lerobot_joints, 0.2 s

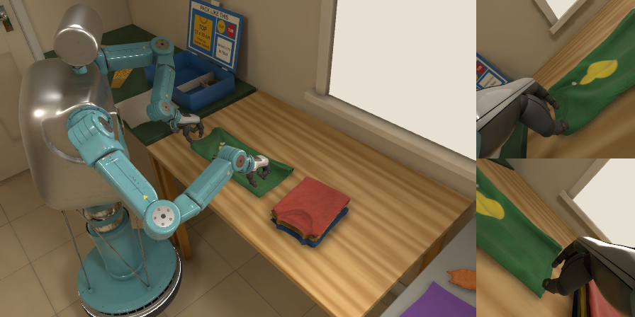R joints 38 51 -32 105 50 -57 11, 557 -281 57, 9 3 -99, 92 38 10, 17, tips 15 24 124, 16 68 126, 6 43 74. L joints 96 11 -115 122 43 -102 138, 423 56 57, 9 3 -100, -93 -37 -10, 17, tips 15 -24 124, 16 -69 125, 6 -43 74. Torso joints 239. Base. Camera 196 -1210 989, 23 73 -64, 93 -35 -7
{"right_j1.pos": 38.1, "right_j2.pos": 51.3, "right_j3.pos": -32.0, "right_j4.pos": 104.9, "right_j5.pos": 49.5, "right_j6.pos": -57.4, "right_j7.pos": 11.3, "right_grip.pos": 17, "right_thumb_x.pos": 15.4, "right_thumb_y.pos": 24.3, "right_thumb_z.pos": 124.4, "right_index_x.pos": 15.5, "right_index_y.pos": 68.4, "right_index_z.pos": 125.5, "right_middle_x.pos": 6.4, "right_middle_y.pos": 43.2, "right_middle_z.pos": 74.1, "left_j1.pos": 96.4, "left_j2.pos": 11.2, "left_j3.pos": -115.2, "left_j4.pos": 121.6, "left_j5.pos": 43.2, "left_j6.pos": -102.1, "left_j7.pos": 138.0, "left_grip.pos": 18, "left_thumb_x.pos": 15.5, "left_thumb_y.pos": -24.2, "left_thumb_z.pos": 124.3, "left_index_x.pos": 15.5, "left_index_y.pos": -68.6, "left_index_z.pos": 125.4, "left_middle_x.pos": 6.3, "left_middle_y.pos": -43.4, "left_middle_z.pos": 74.1, "t1.pos": 239.0, "forward.pos": 0.0, "left.pos": 0.0, "turn_left.pos": 0.0}

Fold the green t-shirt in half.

{"right_j1.pos": 33.5, "right_j2.pos": 53.1, "right_j3.pos": -31.1, "right_j4.pos": 106.1, "right_j5.pos": 48.7, "right_j6.pos": -53.1, "right_j7.pos": 11.6, "right_grip.pos": 16, "right_thumb_x.pos": 15.4, "right_thumb_y.pos": 24.8, "right_thumb_z.pos": 124.4, "right_index_x.pos": 15.5, "right_index_y.pos": 68.2, "right_index_z.pos": 125.6, "right_middle_x.pos": 6.4, "right_middle_y.pos": 43.7, "right_middle_z.pos": 74.4, "left_j1.pos": 93.6, "left_j2.pos": 8.5, "left_j3.pos": -116.8, "left_j4.pos": 120.5, "left_j5.pos": 41.3, "left_j6.pos": -104.4, "left_j7.pos": 140.8, "left_grip.pos": 16, "left_thumb_x.pos": 15.4, "left_thumb_y.pos": -24.8, "left_thumb_z.pos": 124.4, "left_index_x.pos": 15.0, "left_index_y.pos": -68.8, "left_index_z.pos": 125.4, "left_middle_x.pos": 6.3, "left_middle_y.pos": -43.4, "left_middle_z.pos": 74.9, "t1.pos": 239.0, "forward.pos": 0.0, "left.pos": 0.0, "turn_left.pos": 0.0}
